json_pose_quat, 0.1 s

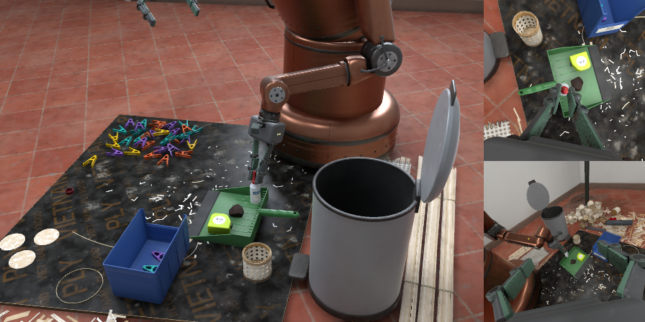R 569 -51 601, -7 84 -53, 100 9 1, 138. L 492 263 177, 32 9 -94, 27 -96 0, 17. Camera 1107 1324 1055, -39 -73 -56, -87 50 -4
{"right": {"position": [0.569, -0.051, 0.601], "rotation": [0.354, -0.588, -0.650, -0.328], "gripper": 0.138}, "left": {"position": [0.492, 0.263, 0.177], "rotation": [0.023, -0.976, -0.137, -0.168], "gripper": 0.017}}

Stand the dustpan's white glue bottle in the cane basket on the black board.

{"right": {"position": [0.569, -0.051, 0.600]}, "left": {"position": [0.512, 0.300, 0.224], "rotation": [0.029, -0.974, -0.154, -0.165], "gripper": 0.013}}
